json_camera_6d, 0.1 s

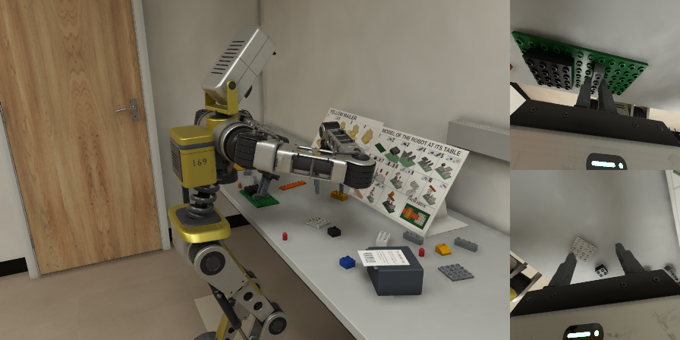R 258 69 1449, 4 95 32, 100 -4 0, 72. L 25 90 1671, -34 93 14, 39 27 -88, 14. Base. Camera 644, -4 -95 -32
{"right": {"position": [0.258, 0.069, 1.449], "rotation": [-0.018, -0.321, 0.947, 0.999, -0.045, 0.004], "gripper": 0.072}, "left": {"position": [0.025, 0.090, 1.671], "rotation": [0.858, 0.246, 0.450, 0.385, 0.271, -0.882], "gripper": 0.014}, "base": [0.000, 0.000, 0.000]}

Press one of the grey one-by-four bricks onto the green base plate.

{"right": {"position": [0.258, 0.068, 1.450], "rotation": [-0.018, -0.320, 0.947, 0.999, -0.045, 0.004], "gripper": 0.072}, "left": {"position": [0.024, 0.091, 1.672], "rotation": [0.861, 0.238, 0.450, 0.385, 0.273, -0.882], "gripper": 0.024}, "base": [0.000, 0.000, 0.000]}
